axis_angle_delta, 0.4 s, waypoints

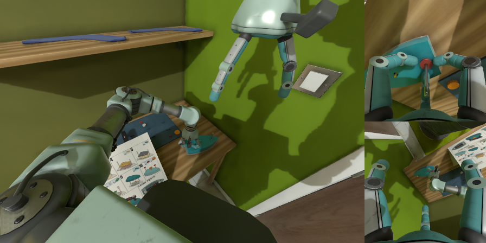R 383 24 537, 0 0 -100, 0 100 0, 142, tips 0 -82 147, 71 41 147, -71 41 147. L 510 178 48, 0 0 -100, -74 67 0, 33, tips 0 25 132, 21 -12 132, -21 -12 133. Base. Camera 100 36 665, 65 30 -70, 42 -91 0

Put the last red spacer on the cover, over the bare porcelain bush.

right position: 0.0 0.0 0.0
left position: 0.0 0.0 10.2; rotation: -0.44 -0.86 -0.25 0.2; gripper: 3.3; index: 0.0 0.0 0.0; middle: 0.0 0.0 0.0
base: 0.0 0.0 0.0
